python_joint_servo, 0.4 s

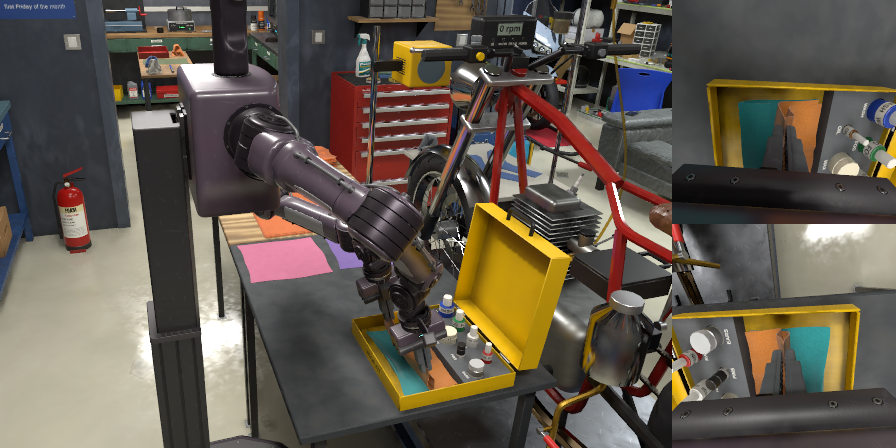R joints 74 68 -119 109 -35 -28 31, 399 -309 69, 26 0 -97, -97 1 -26, 3. L joints 17 1 -60 84 -14 -83 -17, 400 -104 70, 27 0 -96, 96 -1 27, 2. Torso joints 888. Base. Camera -141 -1239 897, 30 86 -42, 95 -32 2
right.servo_j([1.296, 1.187, -2.085, 1.909, -0.616, -0.481, 0.538])
right.gripper.move(0.003)
left.servo_j([0.295, 0.015, -1.040, 1.466, -0.249, -1.454, -0.292])
left.gripper.move(0.002)
torso.move(0.888)
base.move(0.000, 0.000, 0.000)

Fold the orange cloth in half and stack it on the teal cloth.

right.servo_j([1.238, 1.166, -2.104, 1.882, -0.567, -0.483, 0.516])
right.gripper.move(0.006)
left.servo_j([0.262, 0.024, -1.059, 1.440, -0.243, -1.418, -0.280])
